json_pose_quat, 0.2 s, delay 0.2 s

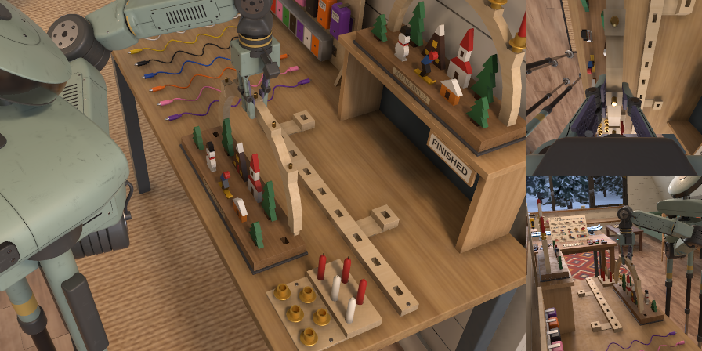R 641 5 254, 1 0 -100, 93 -37 1, 20. Base. Camera -88 -684 1004, 53 49 -69, 68 -73 1
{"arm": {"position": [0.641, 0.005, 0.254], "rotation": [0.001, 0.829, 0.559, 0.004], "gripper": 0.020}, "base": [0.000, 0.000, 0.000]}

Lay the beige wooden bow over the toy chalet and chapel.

{"arm": {"position": [0.622, 0.014, 0.246], "rotation": [0.000, 0.829, 0.559, 0.000], "gripper": 0.000}}
